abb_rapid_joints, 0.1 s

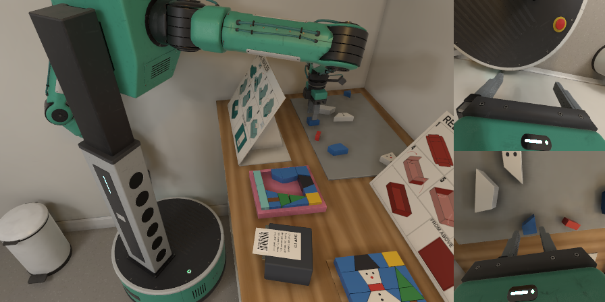R joints 76 76 -107 101 -100 62 77, 476 -499 918, -1 0 -100, -76 -65 1, 42. L joints -27 14 -26 66 1 -36 69, 85 241 467, -1 0 -100, -64 77 0, 110. Torso joints 783. Base. Camera -564 -813 1593, 63 45 -63, 55 -83 -5
T_ROB_R: MoveAbsJ [76.4,75.6,-107.1,100.7,-99.9,61.5,77.5], vmax, fine, tool0;
T_ROB_R: g_MoveTo 42.5;
T_ROB_L: MoveAbsJ [-26.6,14.5,-26.3,65.9,0.9,-36.1,69.1], vmax, fine, tool0;
T_ROB_L: g_MoveTo 110.0;
Set_torso [783.3];
Set_base [0.0,0.0,0.0];

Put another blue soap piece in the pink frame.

T_ROB_R: MoveAbsJ [75.3,74.9,-107.4,99.8,-100.2,60.3,77.5], vmax, fine, tool0;
